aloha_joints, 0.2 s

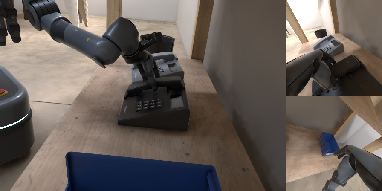R joints 87 35 -79 102 -126 80 -91, 500 71 283, 0 0 -100, 100 0 0, 96, tips 17 -13 122, 29 106 124, 6 107 125, -18 107 121. L joints 9 14 3 77 -30 -96 139, 483 501 79, 30 30 -91, 70 -72 -1, 49, tips 17 -16 124, 27 -82 125, 6 -81 125, -16 -80 121. Torso joints 228. Camera 1009 -39 384, -66 62 -43, 66 75 7
[0.161, 0.236, 0.047, 1.345, -0.521, -1.677, 2.418, 0.51, 0.017, -0.016, 0.124, 0.027, -0.082, 0.125, 0.006, -0.081, 0.125, -0.016, -0.080, 0.121, 1.519, 0.619, -1.381, 1.773, -2.198, 1.403, -1.597, 1.00, 0.017, -0.013, 0.122, 0.029, 0.106, 0.124, 0.006, 0.107, 0.125, -0.018, 0.107, 0.121, 0.228]

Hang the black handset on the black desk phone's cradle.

[0.161, 0.236, 0.046, 1.344, -0.522, -1.677, 2.418, 0.60, 0.017, -0.010, 0.124, 0.027, -0.084, 0.125, 0.006, -0.083, 0.125, -0.016, -0.083, 0.121, 1.519, 0.619, -1.381, 1.773, -2.198, 1.403, -1.597, 1.00, 0.017, -0.013, 0.122, 0.029, 0.106, 0.124, 0.006, 0.107, 0.125, -0.018, 0.107, 0.121, 0.228]
